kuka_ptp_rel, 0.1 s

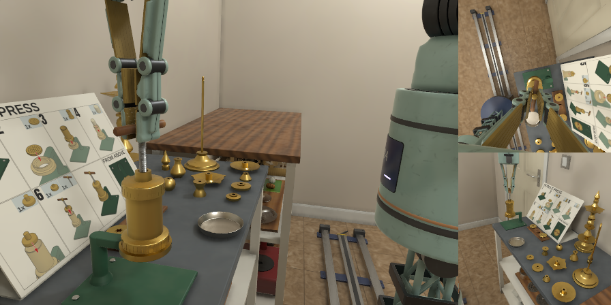R joints -38 35 115 0 30 -32, 565 418 268, 0 0 -100, 94 -34 0, 14. Torso joints 216. Camera 361 801 344, 20 -94 -26, -98 -22 3

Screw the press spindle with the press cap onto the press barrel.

PTP_REL {A1 0.01, A2 0.02, A3 -0.02, A4 -0.01, A5 0.02, A6 8.48}
GRIP(0.3)
